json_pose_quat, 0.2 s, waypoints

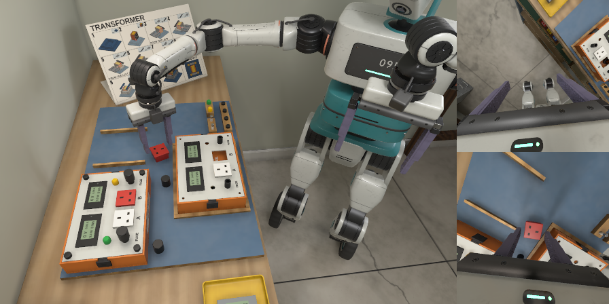R 459 -555 69, 0 0 -100, -85 53 0, 65. L 440 22 293, 0 0 -100, 0 -100 0, 128. Base. Camera 1001 -63 771, -63 -29 -72, -45 89 4
{"right": {"position": [0.459, -0.555, 0.069], "rotation": [0.000, 0.483, -0.876, -0.002], "gripper": 0.065}, "left": {"position": [0.440, 0.022, 0.293], "rotation": [0.000, 1.000, 0.001, 0.001], "gripper": 0.128}, "base": [0.000, 0.000, 0.000]}

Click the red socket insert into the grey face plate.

{"right": {"position": [0.457, -0.556, 0.049], "rotation": [-0.001, 0.485, -0.875, 0.000]}, "base": [0.001, 0.000, 0.000]}
